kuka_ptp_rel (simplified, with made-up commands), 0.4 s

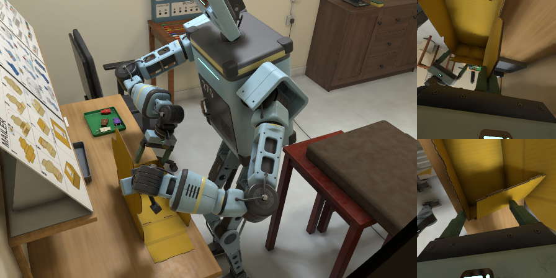R joints 84 10 -96 116 45 -97 15, 362 24 915, 41 0 -91, 91 0 41, 97. L joints 59 51 -39 98 -78 78 -58, 479 217 1009, 3 -72 -69, 100 2 3, 2. Torso joints 489. Base. Camera 685 1110 1883, -37 -71 -61, -90 43 5

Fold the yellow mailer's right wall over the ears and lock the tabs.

R: PTP_REL {A1 -1.43, A2 -3.77, A3 1.05, A4 -8.90, A5 2.29, A6 3.33, A7 -3.86}
R: GRIP(86.8)
L: PTP_REL {A1 0.05, A2 -0.07, A3 -0.02, A4 -0.28, A5 0.05, A6 0.07, A7 -0.19}
L: GRIP(0.0)
